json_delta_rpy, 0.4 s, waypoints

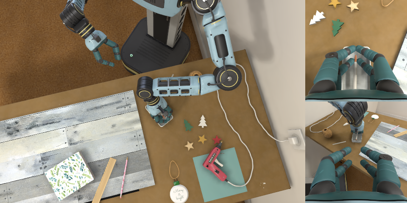R 380 23 189, 18 83 -53, 98 -21 0, 20, tips 19 -18 131, 19 18 131, -19 18 131, -19 -18 131. L 458 317 37, 19 54 -82, 94 -34 0, 0, tips 19 6 130, 19 -7 130, -19 -11 132, -19 9 132. Camera 572 329 1085, -14 -9 -99, -52 85 0

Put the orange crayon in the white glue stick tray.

{"right": {"position": {"x": -0.3, "y": 0.6, "z": 0.3}, "thumb": {"thumb_x": 0.0, "thumb_y": 0.2, "thumb_z": 0.1}, "index": {"index_x": 0.0, "index_y": 0.0, "index_z": 0.1}, "middle": {"middle_x": 0.0, "middle_y": 0.0, "middle_z": 0.1}, "ring": {"ring_x": 0.0, "ring_y": 0.0, "ring_z": 0.1}}, "left": {"position": {"x": 0.0, "y": -0.1, "z": -8.8}, "rotation": {"roll": -0.2, "pitch": 0.0, "yaw": -0.1}, "grip": 0.08, "thumb": {"thumb_x": 0.0, "thumb_y": 7.3, "thumb_z": 0.1}, "index": {"index_x": 0.0, "index_y": -6.3, "index_z": 0.0}, "middle": {"middle_x": 0.0, "middle_y": -2.0, "middle_z": -1.0}, "ring": {"ring_x": 0.0, "ring_y": 4.0, "ring_z": -1.1}}}
